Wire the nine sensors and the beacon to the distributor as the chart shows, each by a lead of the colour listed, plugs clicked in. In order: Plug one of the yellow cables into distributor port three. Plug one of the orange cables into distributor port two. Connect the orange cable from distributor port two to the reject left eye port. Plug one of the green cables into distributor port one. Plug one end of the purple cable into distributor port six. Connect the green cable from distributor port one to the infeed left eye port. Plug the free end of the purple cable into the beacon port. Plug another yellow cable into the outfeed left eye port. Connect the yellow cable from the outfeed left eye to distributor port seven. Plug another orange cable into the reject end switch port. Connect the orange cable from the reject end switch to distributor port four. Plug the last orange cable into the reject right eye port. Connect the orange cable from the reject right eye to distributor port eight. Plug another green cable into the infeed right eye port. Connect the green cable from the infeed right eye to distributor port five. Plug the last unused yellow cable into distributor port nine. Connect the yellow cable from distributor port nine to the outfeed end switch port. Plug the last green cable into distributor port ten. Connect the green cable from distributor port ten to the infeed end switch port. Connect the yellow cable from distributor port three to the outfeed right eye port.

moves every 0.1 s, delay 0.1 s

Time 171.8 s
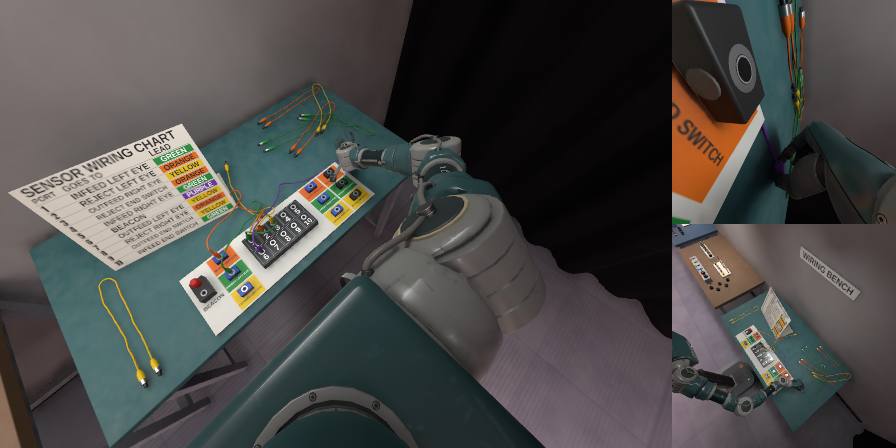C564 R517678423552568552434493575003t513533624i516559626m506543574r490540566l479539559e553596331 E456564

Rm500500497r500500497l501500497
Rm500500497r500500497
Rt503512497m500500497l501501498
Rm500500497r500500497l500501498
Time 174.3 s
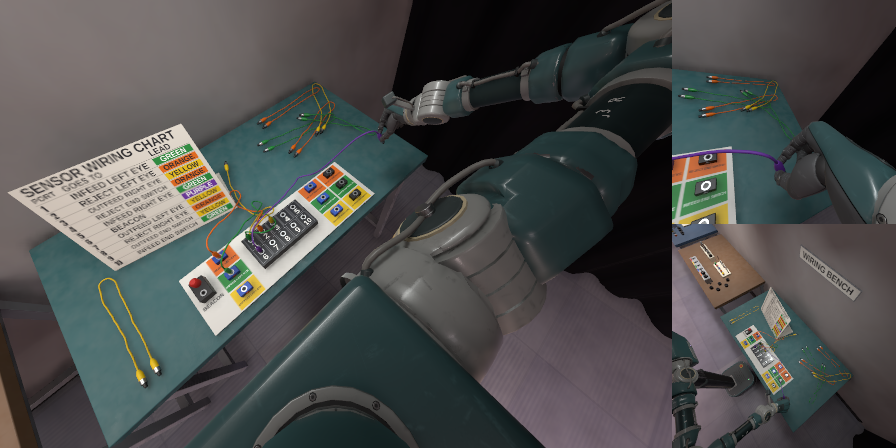C564 R535629389468595499492498600001t512535624i516558626m507545563r490543556l478542551e593533314 E456564

R482498501499506512500t505511497i502488496
R486500502499503507500
hold
Rt503512496
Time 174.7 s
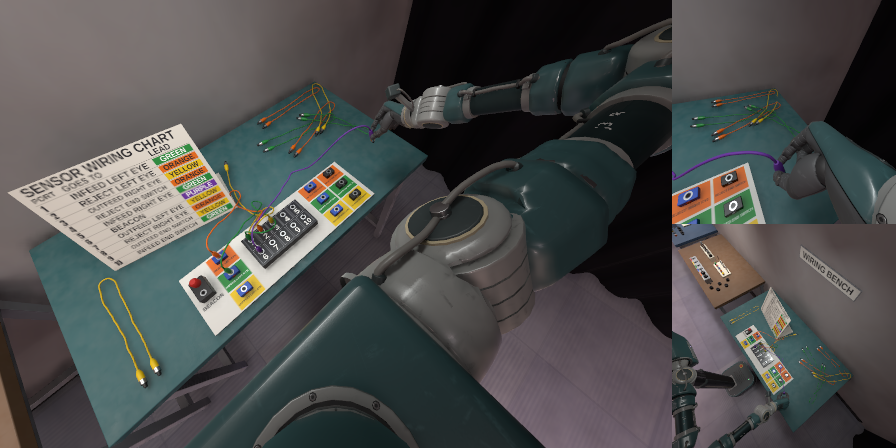C564 R529627389450587501502500600002t514534624i516558626m507545563r490543556l478542551e595538312 E456564

hold
hold
hold
hold
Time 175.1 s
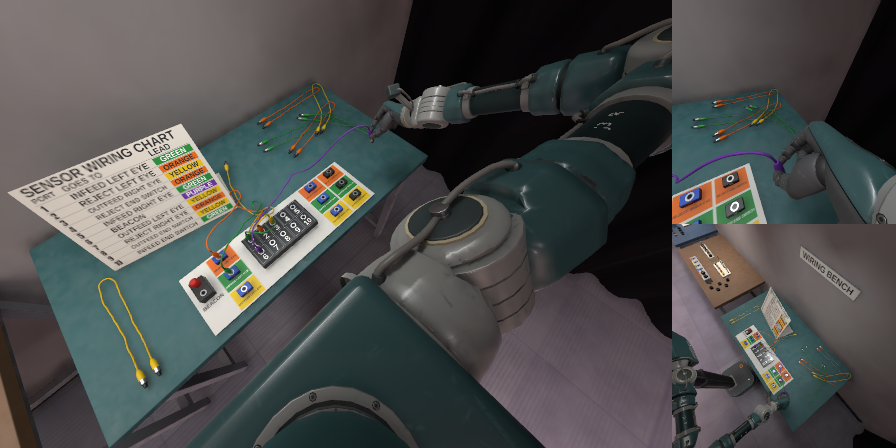C564 R529627389450587501502500600002t514534624i516558626m507545563r490543556l478542551e595538312 E456564

B500502500
B500508502
B500517504
B500526507
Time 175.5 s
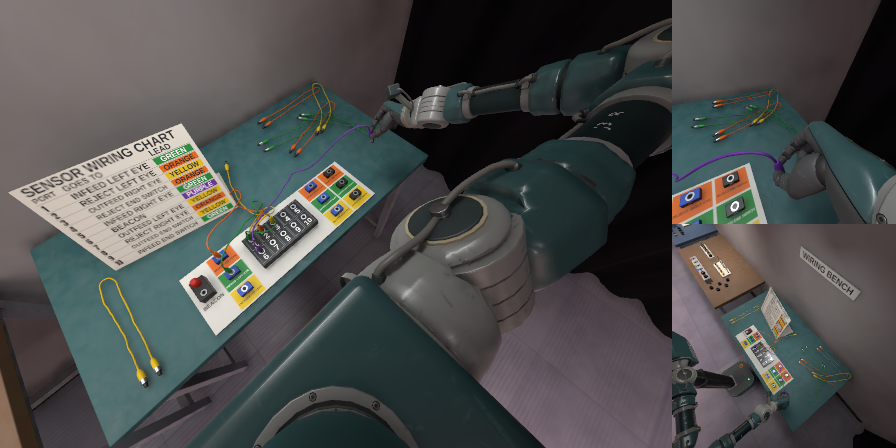C564 R528628389450587501502500600002t514534624i516558626m507545563r490543556l478542551e594538311 E456564

B500535509
B500543511
Rt502512496 B499549512
B499555514
